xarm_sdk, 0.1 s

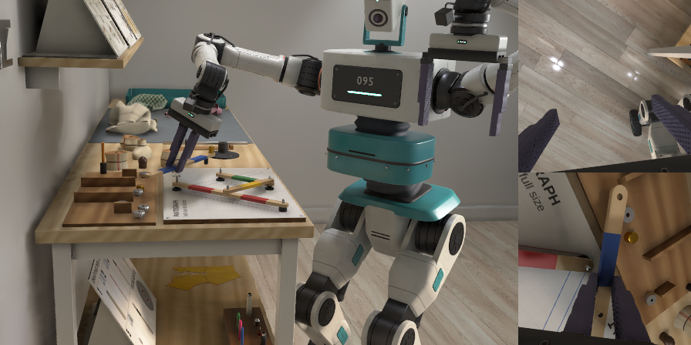R 490 -346 75, 12 -38 -92, 25 -88 40, 20. L 426 370 273, 0 0 -100, 0 -100 0, 128. Base. Camera 1542 821 452, -74 -62 -24, -65 76 3
right.set_servo_cartesian([489.5, -346.3, 75.1, 156.6, -0.9, 16.1])
right.set_gripper_position(130)
left.set_servo_cartesian([426.2, 369.9, 273.0, 179.9, 0.0, 0.1])
left.set_gripper_position(850)
base.move(0.0, 0.0, 0.0)

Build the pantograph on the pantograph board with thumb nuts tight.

right.set_servo_cartesian([430.2, -330.1, 76.2, 156.9, 0.1, 4.6])
right.set_gripper_position(0)
left.set_servo_cartesian([426.3, 370.0, 272.8, 180.0, 0.0, 0.1])
base.move(0.0, -0.1, 0.0)
